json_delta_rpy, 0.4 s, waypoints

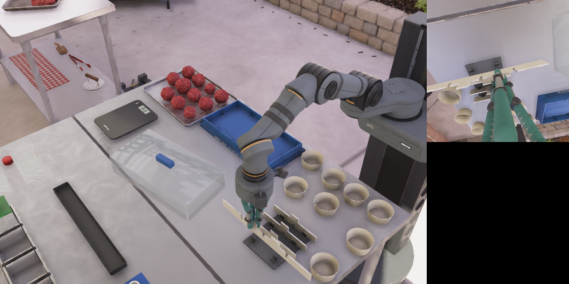R 679 -23 96, 0 0 -100, 52 -85 0, 9. Base. Camera 1218 541 1092, -44 -60 -66, -78 62 -5

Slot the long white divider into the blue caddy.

{"arm": {"position": {"x": -7.3, "y": -9.0, "z": 25.7}, "rotation": {"roll": -0.1, "pitch": 0.4, "yaw": 0.0}, "grip": 0.05}}
